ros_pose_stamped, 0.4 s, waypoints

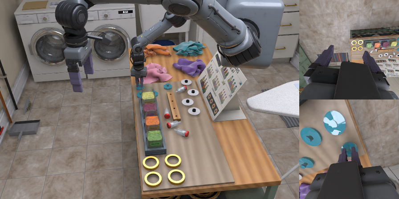R 533 -402 42, 0 0 -100, 100 0 0, 17. L 527 419 606, 0 0 -100, 0 -100 0, 94. Base. Camera 173 1188 1121, 15 -79 -59, -99 -16 -3
right_pose: {position: {x: 0.5329, y: -0.4024, z: 0.0420}, orientation: {x: 0.705, y: 0.709, z: -0.003, w: 0.000}}
right_gripper: {position: 0.0168}
left_pose: {position: {x: 0.5272, y: 0.4185, z: 0.6063}, orientation: {x: 1.000, y: 0.000, z: 0.000, w: 0.000}}
left_gripper: {position: 0.0940}
base: {forward: 0.0000, left: 0.0000, turn_left: 0.000}

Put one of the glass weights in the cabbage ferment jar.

right_pose: {position: {x: 0.5312, y: -0.3987, z: 0.0724}, orientation: {x: 0.706, y: 0.709, z: -0.002, w: 0.000}}
right_gripper: {position: 0.0001}
left_pose: {position: {x: 0.5268, y: 0.4187, z: 0.6065}, orientation: {x: 1.000, y: 0.000, z: 0.000, w: 0.000}}
base: {forward: -0.0001, left: 0.0000, turn_left: 0.000}
